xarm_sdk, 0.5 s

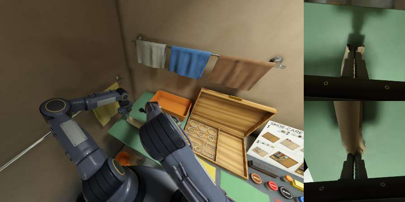R 411 118 86, 0 0 -100, 97 -26 0, 3. L 471 333 85, 0 0 -100, 97 -26 0, 3. Base. Head 15 45. Camera 51 23 736, 68 18 -71, 26 -97 0
right.set_servo_cartesian([411.3, 117.7, 86.1, -180.0, -0.2, 75.0])
right.set_gripper_position(22)
left.set_servo_cartesian([470.7, 333.3, 84.7, -179.8, 0.0, 74.9])
left.set_gripper_position(20)
base.move(0.0, 0.0, 0.0)
head.move(14.9, 45.1)

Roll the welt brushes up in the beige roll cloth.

right.set_servo_cartesian([415.6, 171.2, 84.1, -179.9, -0.3, 75.0])
right.set_gripper_position(33)
left.set_servo_cartesian([475.5, 387.6, 82.6, -179.8, 0.0, 74.9])
left.set_gripper_position(30)
base.move(-0.2, 0.0, 0.0)
head.move(15.1, 45.0)
